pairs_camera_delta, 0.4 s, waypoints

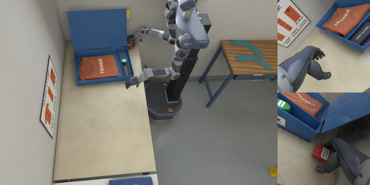R -99 -484 2248, -16 54 83, -98 -2 -18, 73, tips 15 3 124, 21 90 126, 5 90 125, -13 91 122, -27 91 109. L -53 -58 1855, -10 53 84, 99 11 5, 63, tips 15 -8 125, 21 -86 126, 4 -85 126, -13 -86 122, -28 -88 109. Base. Camera 2462, 10 -53 -84

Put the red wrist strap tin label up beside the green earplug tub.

R: position x=+37 y=-2 z=+5 rotation rx=+0.5 ry=+2.6 rz=-1.5 grip=-1 thumb thumb_x=+0 thumb_y=+0 thumb_z=+0 index index_x=+0 index_y=-1 index_z=+0 middle middle_x=+0 middle_y=+0 middle_z=+0 ring ring_x=+0 ring_y=+0 ring_z=+0 little little_x=+0 little_y=+1 little_z=+0 | L: position x=+0 y=+0 z=+0 grip=+1 thumb thumb_x=+0 thumb_y=+0 thumb_z=+0 index index_x=+0 index_y=+0 index_z=+0 middle middle_x=+0 middle_y=-1 middle_z=+0 ring ring_x=+0 ring_y=+0 ring_z=+0 little little_x=+0 little_y=+0 little_z=+0
